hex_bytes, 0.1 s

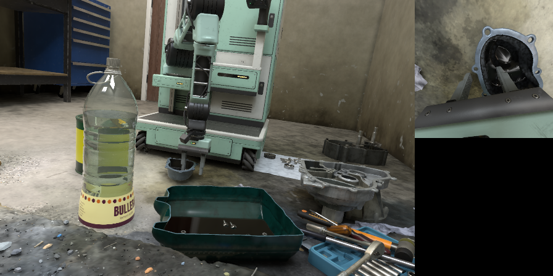R -16 353 1024, 0 100 0, -98 0 20, 56. Camera 390, 2 22 98, 99 -11 0

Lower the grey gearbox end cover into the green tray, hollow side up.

800800800800800800DB1
